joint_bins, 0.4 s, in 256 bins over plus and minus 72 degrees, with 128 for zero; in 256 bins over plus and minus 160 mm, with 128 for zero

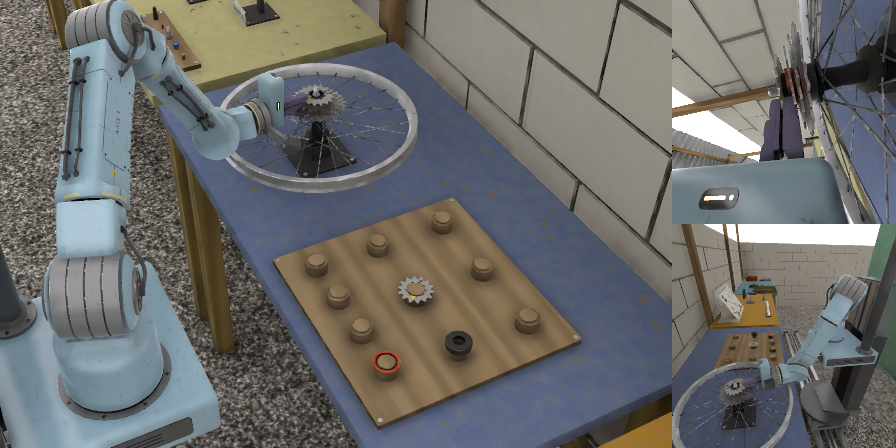R joints -69 58 -26 106 64 -69 -69, 565 421 949, 98 20 -6, -6 -1 -100, 1. Torso joints 536. Base. Camera -16 -909 1949, 33 66 -67, 89 -45 -1

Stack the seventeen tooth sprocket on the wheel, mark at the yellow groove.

128 128 128 128 128 128 128 145 128 128 128 128
